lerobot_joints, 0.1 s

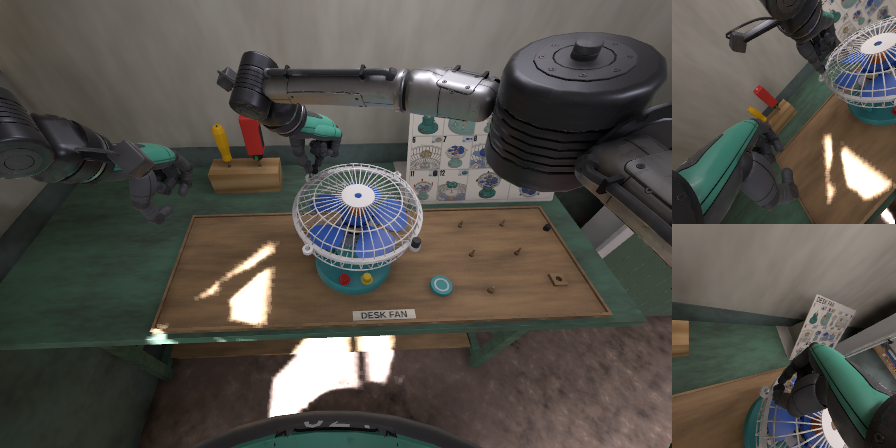R joints 93 -3 -102 64 62 -93 110, 555 45 1057, 1 -1 -100, 74 -67 1, 2, tips 15 34 124, 16 59 126, 7 44 66, -10 41 59, -22 40 54. L joints 71 86 -71 133 65 -60 40, 410 253 1090, 0 0 -100, -97 22 0, 14, tips 18 -26 107, 17 -68 108, 6 -43 74, -10 -40 66, -21 -39 59. Torso joints 373. Base. Head 0 49. Camera 88 0 1428, 64 0 -77, 0 -100 0
{"right_j1.pos": 93.4, "right_j2.pos": -2.7, "right_j3.pos": -101.7, "right_j4.pos": 64.0, "right_j5.pos": 61.7, "right_j6.pos": -93.1, "right_j7.pos": 110.2, "right_grip.pos": 2, "right_thumb_x.pos": 14.9, "right_thumb_y.pos": 33.8, "right_thumb_z.pos": 124.4, "right_index_x.pos": 15.6, "right_index_y.pos": 58.6, "right_index_z.pos": 125.9, "right_middle_x.pos": 6.6, "right_middle_y.pos": 43.8, "right_middle_z.pos": 66.3, "right_ring_x.pos": -9.6, "right_ring_y.pos": 41.4, "right_ring_z.pos": 59.1, "right_little_x.pos": -21.5, "right_little_y.pos": 40.4, "right_little_z.pos": 53.5, "left_j1.pos": 70.6, "left_j2.pos": 85.7, "left_j3.pos": -71.4, "left_j4.pos": 133.0, "left_j5.pos": 64.6, "left_j6.pos": -59.9, "left_j7.pos": 40.4, "left_grip.pos": 15, "left_thumb_x.pos": 17.7, "left_thumb_y.pos": -26.4, "left_thumb_z.pos": 106.8, "left_index_x.pos": 17.4, "left_index_y.pos": -67.9, "left_index_z.pos": 107.8, "left_middle_x.pos": 6.3, "left_middle_y.pos": -43.5, "left_middle_z.pos": 74.2, "left_ring_x.pos": -9.5, "left_ring_y.pos": -40.3, "left_ring_z.pos": 65.8, "left_little_x.pos": -21.1, "left_little_y.pos": -38.7, "left_little_z.pos": 59.1, "t1.pos": 373.5, "forward.pos": 0.0, "left.pos": 0.0, "turn_left.pos": 0.0, "pan.pos": 0.0, "tilt.pos": 48.7}

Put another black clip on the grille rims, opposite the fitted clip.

{"right_j1.pos": 93.0, "right_j2.pos": -3.6, "right_j3.pos": -101.5, "right_j4.pos": 62.9, "right_j5.pos": 60.9, "right_j6.pos": -93.1, "right_j7.pos": 110.2, "right_grip.pos": 0, "right_thumb_x.pos": 15.6, "right_thumb_y.pos": 42.5, "right_thumb_z.pos": 122.9, "right_index_x.pos": 16.5, "right_index_y.pos": 50.4, "right_index_z.pos": 123.3, "right_middle_x.pos": 6.5, "right_middle_y.pos": 43.7, "right_middle_z.pos": 66.1, "right_ring_x.pos": -9.6, "right_ring_y.pos": 41.5, "right_ring_z.pos": 59.0, "right_little_x.pos": -21.3, "right_little_y.pos": 40.4, "right_little_z.pos": 53.4, "left_j1.pos": 70.6, "left_j2.pos": 85.7, "left_j3.pos": -71.4, "left_j4.pos": 133.0, "left_j5.pos": 64.6, "left_j6.pos": -59.9, "left_j7.pos": 40.4, "left_grip.pos": 15, "left_thumb_x.pos": 17.6, "left_thumb_y.pos": -26.5, "left_thumb_z.pos": 106.8, "left_index_x.pos": 17.1, "left_index_y.pos": -68.3, "left_index_z.pos": 107.6, "left_middle_x.pos": 6.3, "left_middle_y.pos": -43.5, "left_middle_z.pos": 74.3, "left_ring_x.pos": -9.6, "left_ring_y.pos": -40.3, "left_ring_z.pos": 65.8, "left_little_x.pos": -20.5, "left_little_y.pos": -38.8, "left_little_z.pos": 58.3, "t1.pos": 373.3, "forward.pos": -0.1, "left.pos": -0.1, "turn_left.pos": 0.0, "pan.pos": 0.0, "tilt.pos": 48.6}
